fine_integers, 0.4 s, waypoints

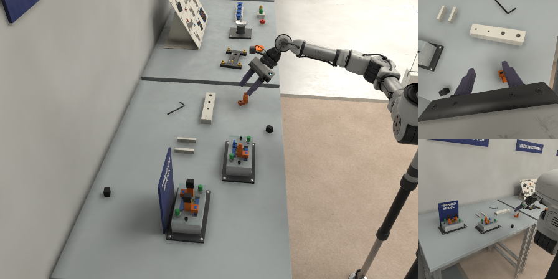R 771 -342 100, 55 36 -75, 54 -84 0, 60. Base. Camera 646 992 952, 15 -75 -64, -98 -20 0
77110,-34231,9960,-26554,-7738,-9991,5971,0,0,0

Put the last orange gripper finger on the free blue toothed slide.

77369,-37404,7763,-26318,-8263,-9917,5971,-7,1,0
